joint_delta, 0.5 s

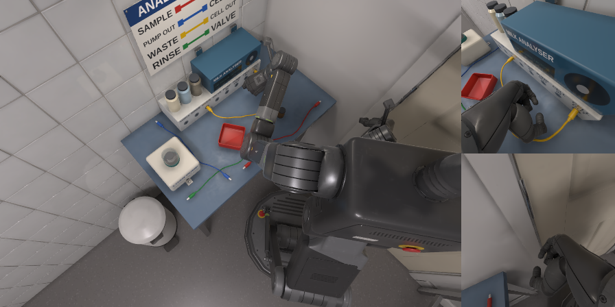R joints 13 13 -56 130 -34 -115 132, 361 -82 130, 64 30 -71, 25 -95 -17, 9, tips 17 30 106, 18 64 107, 6 44 74, -10 40 66, -22 39 60. L joints 25 15 -9 93 -12 -112 126, 492 345 64, 45 -6 -89, 45 -84 29, 9, tips 17 -30 106, 18 -65 108, 6 -43 74, -10 -40 66, -22 -39 59. Torso joints 371. Base. Camera -196 338 958, 37 6 -93, 18 -98 1

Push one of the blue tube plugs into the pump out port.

R500500500500500500500501t500500500i500500500m500500500r500500499l500500500 L349605527700602550336501t500500500i500500500m500500501r500500500l500500500 B500500500
